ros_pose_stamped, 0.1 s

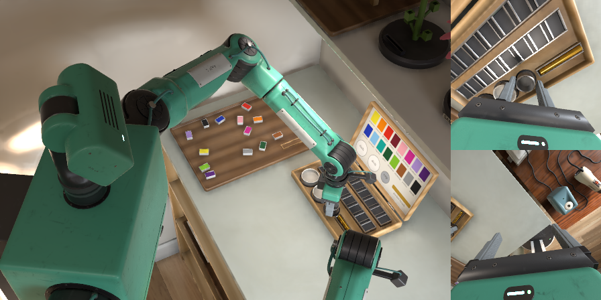R 541 51 237, 0 0 -100, 0 -100 0, 110. L 523 446 32, 0 -1 -100, -23 -97 1, 45. Camera 400 -592 1509, -11 63 -77, 99 12 -4
right_pose: {position: {x: 0.5409, y: 0.0512, z: 0.2371}, orientation: {x: 1.000, y: 0.000, z: -0.001, w: 0.001}}
right_gripper: {position: 0.1100}
left_pose: {position: {x: 0.5228, y: 0.4458, z: 0.0315}, orientation: {x: 0.993, y: -0.115, z: 0.002, w: 0.003}}
left_gripper: {position: 0.0447}

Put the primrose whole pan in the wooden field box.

right_pose: {position: {x: 0.5407, y: 0.0511, z: 0.2372}, orientation: {x: 1.000, y: 0.000, z: -0.001, w: 0.001}}
left_pose: {position: {x: 0.5199, y: 0.4476, z: 0.0464}, orientation: {x: 0.994, y: -0.113, z: 0.004, w: 0.003}}
